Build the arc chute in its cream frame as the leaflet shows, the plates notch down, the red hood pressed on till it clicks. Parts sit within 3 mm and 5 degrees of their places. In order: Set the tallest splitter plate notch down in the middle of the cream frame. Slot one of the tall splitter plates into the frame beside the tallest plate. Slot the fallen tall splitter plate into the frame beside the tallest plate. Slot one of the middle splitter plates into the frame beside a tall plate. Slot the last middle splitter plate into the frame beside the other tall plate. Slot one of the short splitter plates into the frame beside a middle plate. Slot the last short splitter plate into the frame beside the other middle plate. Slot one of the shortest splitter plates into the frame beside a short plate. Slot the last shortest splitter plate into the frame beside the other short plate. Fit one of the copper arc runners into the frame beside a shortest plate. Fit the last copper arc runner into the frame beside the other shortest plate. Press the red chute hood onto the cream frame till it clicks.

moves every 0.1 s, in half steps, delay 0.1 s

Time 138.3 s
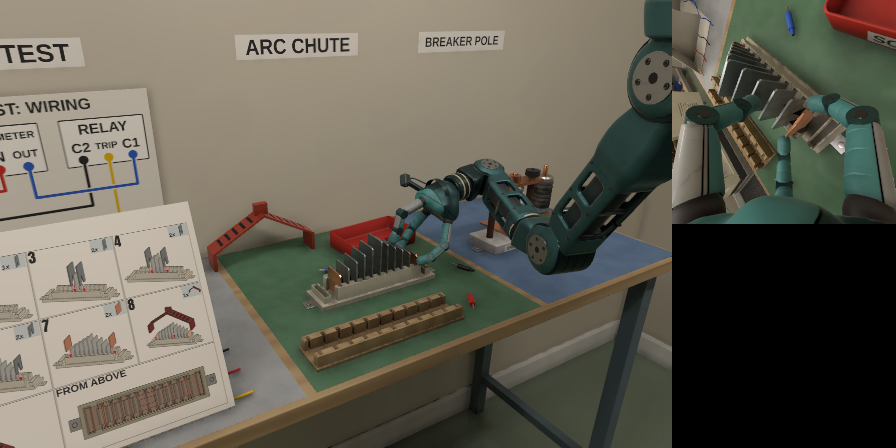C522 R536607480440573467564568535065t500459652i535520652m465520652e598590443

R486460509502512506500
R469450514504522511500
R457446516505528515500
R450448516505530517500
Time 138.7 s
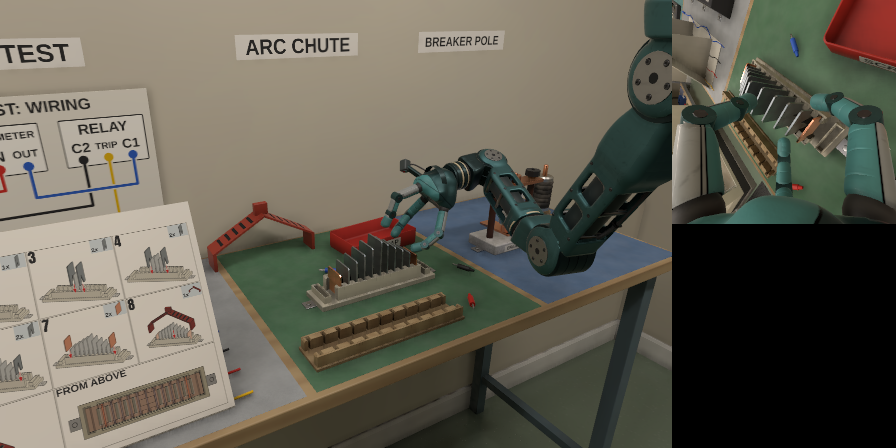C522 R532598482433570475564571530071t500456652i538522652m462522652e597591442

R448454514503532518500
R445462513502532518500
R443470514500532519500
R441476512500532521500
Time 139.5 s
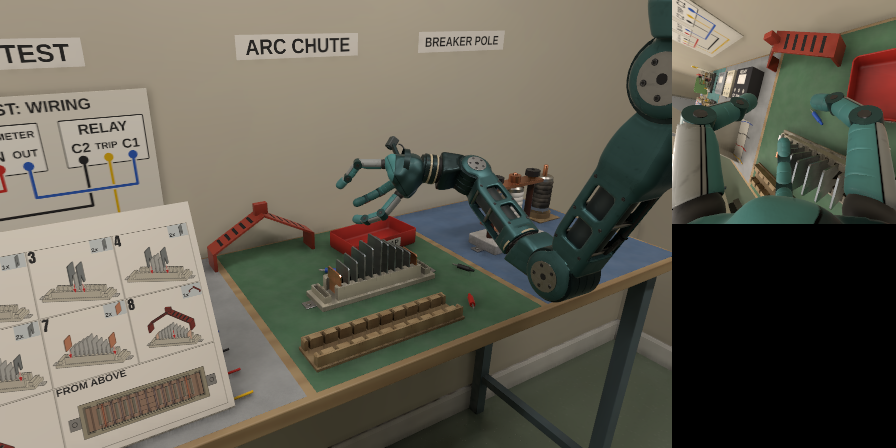C522 R508584490414550511550586504071t500456652i538522652m462522652e594595430

R443486520502534518500
R441484521502534518500
R440484521501534516500
R438484522500534515500
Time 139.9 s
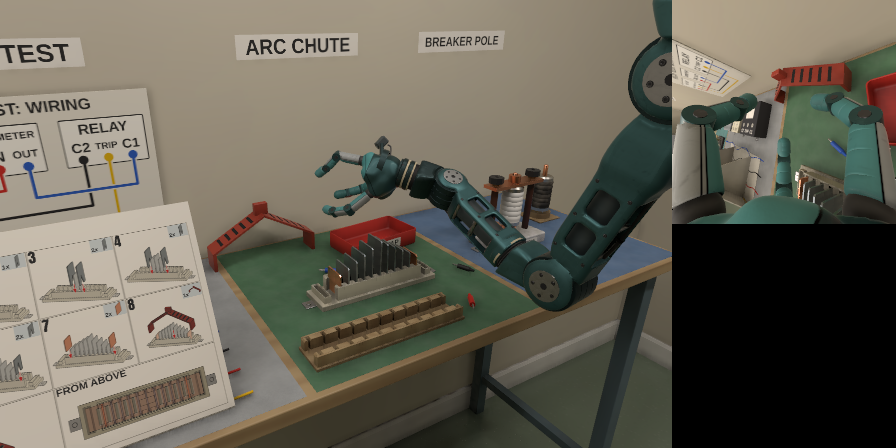C522 R496580494414538533539592494071t500456652i538522652m462522652e591596425

R436488522498534513500
R434490523495536512500t500503500i498499500m502499500
R429490522495536510500t500505500i496498500m504498500
R429494522493534504500t500505500
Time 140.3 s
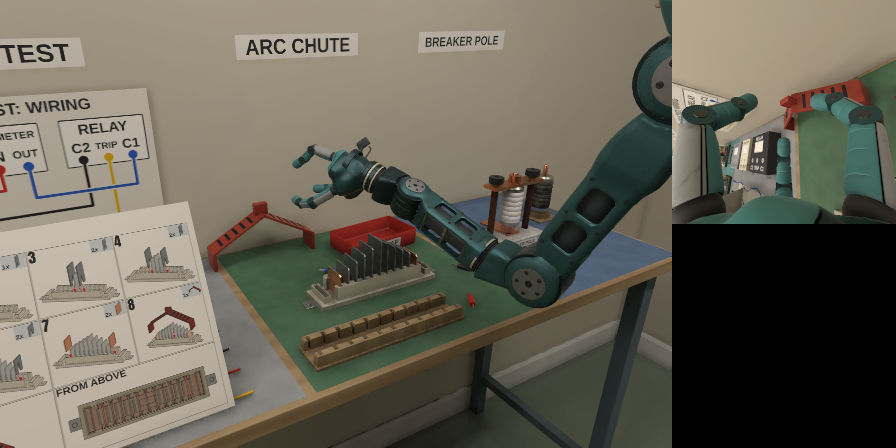C522 R482578500421532553528595484070t500457652i537522652m462522652e582594425

R428498525489534499500t500505500i496498500m504498500
R428502525486534496500t500504500i496498500m504498500
R431508522484532490500t500502500i498499500
R439510519483532486500t500506499i493496499m507496499
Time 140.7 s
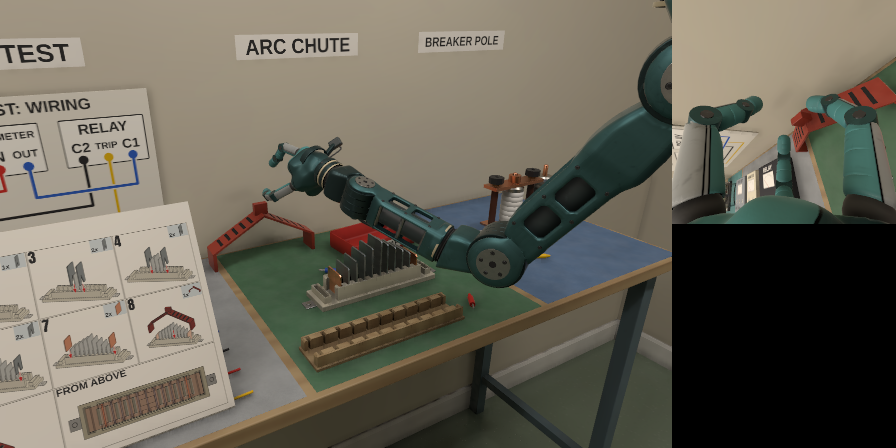C522 R467578505436537567523593470059t500463652i533519652m467519652e566586428

R450512514483528485500t500501500i499500500m501500500
R463514509484524484500i499500500m501500500
R477518505487518485500
R485518500488512489500
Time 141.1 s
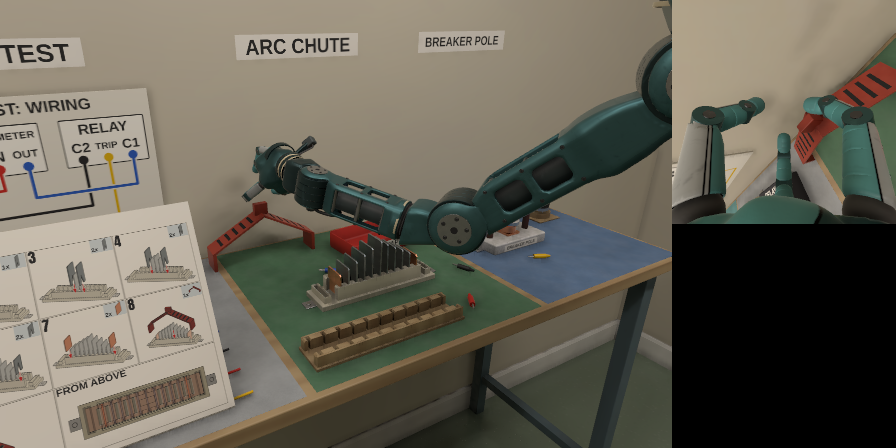C522 R458581508455552573526586455054t500465652i530518652m470518652e550572430

R494520500494508494500
R498518501
R500514500
hold
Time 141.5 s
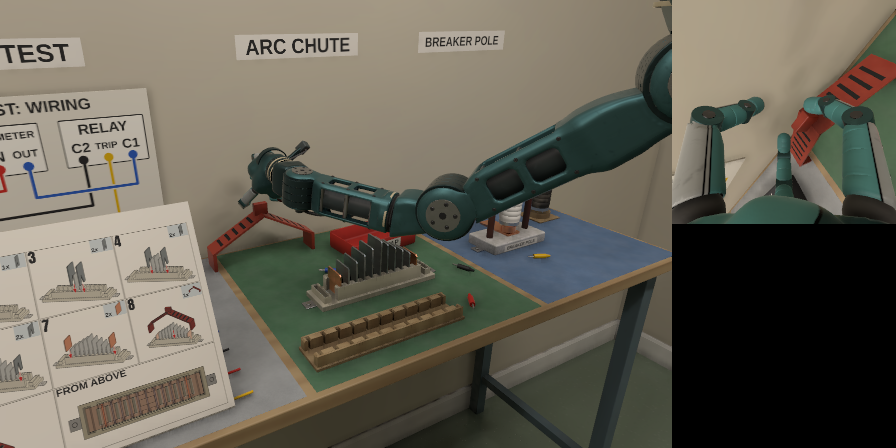C522 R457585508460556573527583451054t500465652i530518652m470518652e545567431

hold
hold
R500506500
R499512498
R499520498500498500500
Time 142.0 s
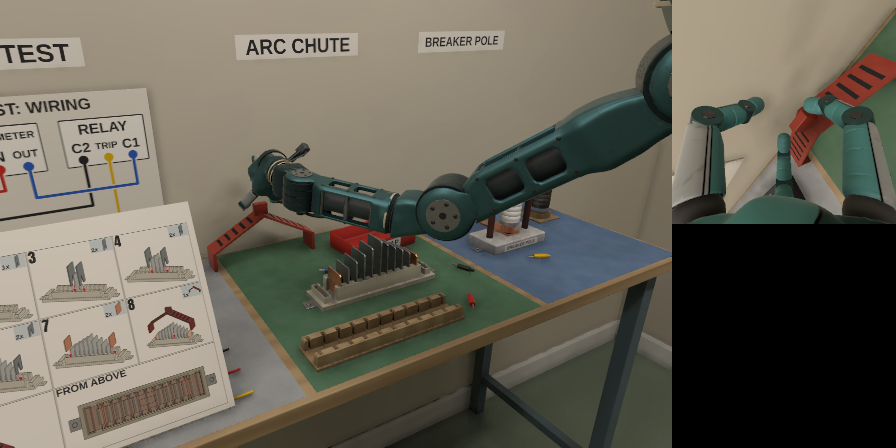C522 R457587508460556573527583451054t500465652i530518652m470518652e545567431

R499524498t500503500i499499500m502499500
R500522500t500508500i494496500m507496500
R500514500t500512500i491495500m510494500
Rt500512500i491495500m510494500
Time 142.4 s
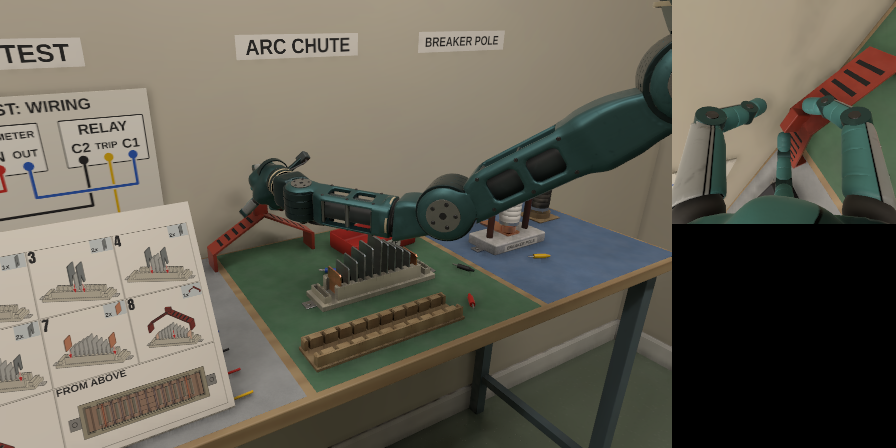C522 R457591508460556572527583451046t500470652i528516652m473516652e545567431

Rt500505500i491495500m504498500
Rt500502500i499500500
Rt500504498i494496497m507496497
Rt500511495i485491492m517490492
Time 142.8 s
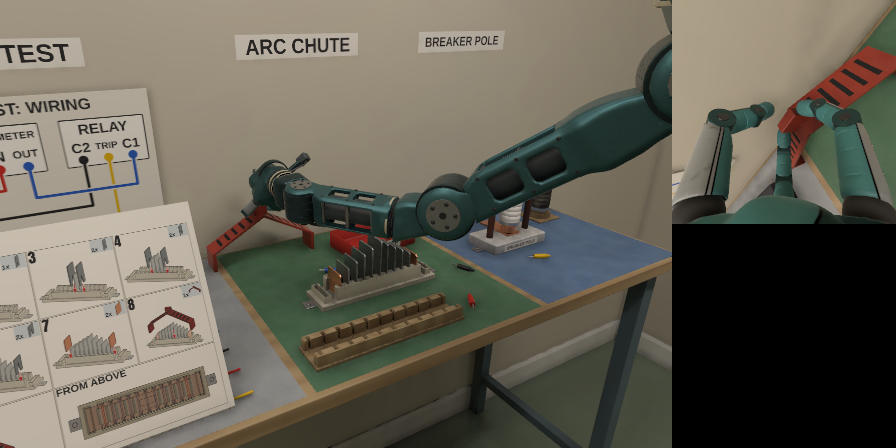C522 R457591508460556572527583451034t500478652i523513653m477513653e545567431

Rt500518491i475486486m526485485
Rt500515492i474485485m527485484
R500496500
R502486499t500502499
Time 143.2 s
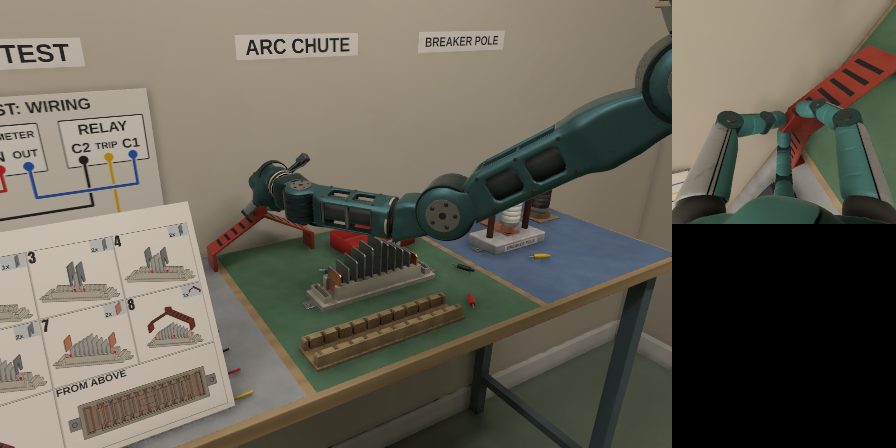C522 R457592508460556572527583451020t500494644i522513652m480512652e545567431

R503472497501500502500m526485484
R515452489504500505500
R531438478508502506500
R554442464510502505500
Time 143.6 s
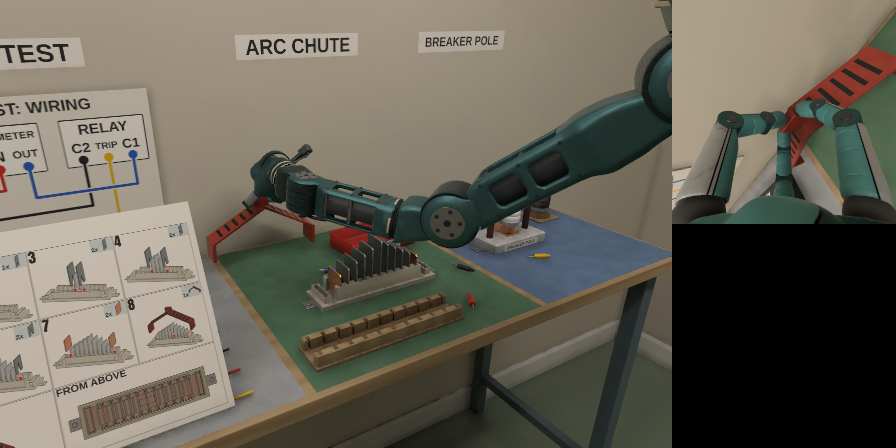C522 R459584507459554573525584452020t500494645i522513652m480512652e547569430

R569460453
R581478449504500501500i474486485
R585486450i474486485m526486484
R590494453i474486485m526486484
